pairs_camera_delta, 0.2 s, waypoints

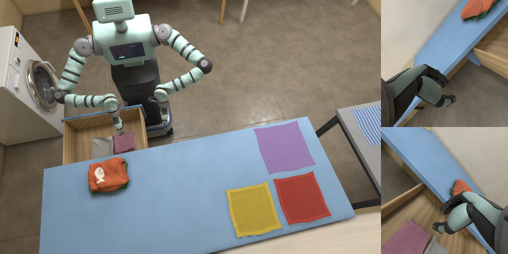R -420 16 1406, -1 43 90, 22 88 -41, 31, tips 13 18 105, 18 61 105, 4 61 106. L -160 -36 1433, -1 43 90, -21 -88 42, 30, tips 12 -18 104, 18 -61 105, 3 -61 105. Base. Camera 2147, 0 -43 -90

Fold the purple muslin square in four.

R: position x=-2 y=+0 z=+0 rotation rx=-0.2 ry=+0.0 rz=-0.3 grip=+1 thumb thumb_x=+0 thumb_y=+0 thumb_z=+0 index index_x=+0 index_y=+0 index_z=+0 middle middle_x=+0 middle_y=+0 middle_z=+0 | L: position x=-2 y=+0 z=-1 rotation rx=-0.2 ry=+0.0 rz=+0.1 grip=+1 thumb thumb_x=+0 thumb_y=+1 thumb_z=+0 index index_x=+0 index_y=+0 index_z=+0 middle middle_x=+0 middle_y=+1 middle_z=+0 | base forward=-1 left=+28 turn_left=+0.0
